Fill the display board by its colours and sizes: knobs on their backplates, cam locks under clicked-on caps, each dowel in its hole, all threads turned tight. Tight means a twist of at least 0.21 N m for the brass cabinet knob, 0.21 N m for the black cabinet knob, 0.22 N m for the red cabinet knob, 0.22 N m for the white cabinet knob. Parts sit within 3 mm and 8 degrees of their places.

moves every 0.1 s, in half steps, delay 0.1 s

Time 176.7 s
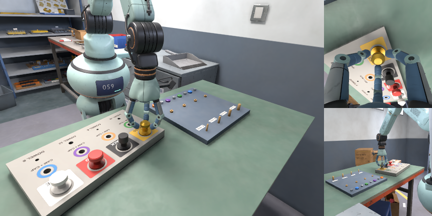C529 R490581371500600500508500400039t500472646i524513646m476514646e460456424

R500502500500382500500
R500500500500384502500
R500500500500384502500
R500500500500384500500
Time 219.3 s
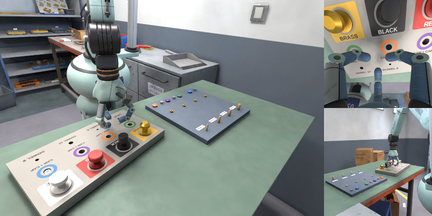C529 R466583375500600499403500477036t500474632i523513633m478513632e449451423

R558502585
R560502587
R560502587
R558504585
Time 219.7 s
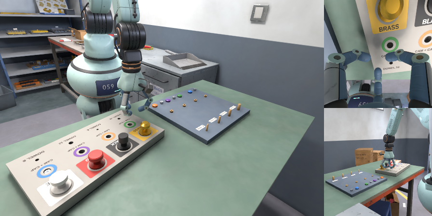C529 R479583394500600499403499477036t500474632i523513633m478513632e456446432

R558506587
R558508587
R558510585
R558512583502498498500
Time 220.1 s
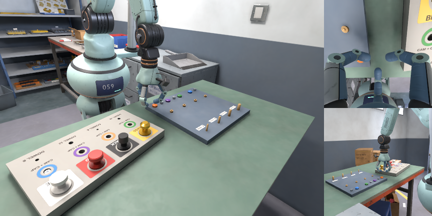C529 R490584411499600499403499477036t500474632i523513633m478513632e463444440

R553514580
R539518559
R526520540
R514512519
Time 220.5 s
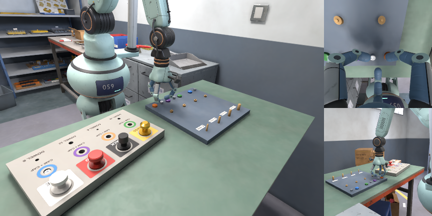C529 R501587427500600499403500476036t500474632i523513633m478513632e471445447

hold
R500500500
hold
Rt500506500i495498500m504498500
